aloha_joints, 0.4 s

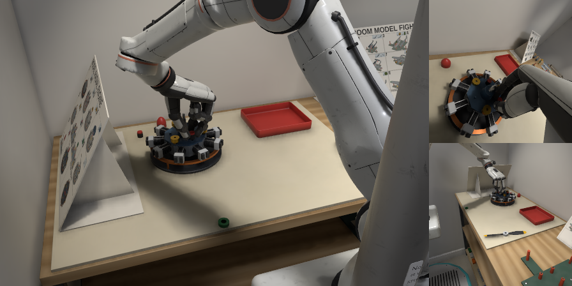R joints -29 32 88 -66 82 89, 662 175 108, 2 -4 -100, 44 -90 4, 6, tips 20 54 176, 33 78 178, 8 84 178, -14 61 79, -31 59 72. Torso joints 508. Base. Camera -247 370 628, 82 -24 -52, -29 -96 -2
[-0.513, 0.565, 1.533, -1.150, 1.426, 1.554, 0.04, 0.020, 0.054, 0.176, 0.033, 0.078, 0.178, 0.008, 0.084, 0.178, -0.014, 0.061, 0.079, -0.031, 0.059, 0.072, 0.508, 0.000, 0.000, 0.000]

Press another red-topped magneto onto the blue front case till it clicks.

[-0.511, 0.566, 1.519, -1.148, 1.431, 1.534, 0.00, 0.020, 0.066, 0.172, 0.033, 0.077, 0.177, 0.008, 0.076, 0.175, -0.015, 0.061, 0.079, -0.030, 0.059, 0.073, 0.508, 0.000, 0.000, 0.000]
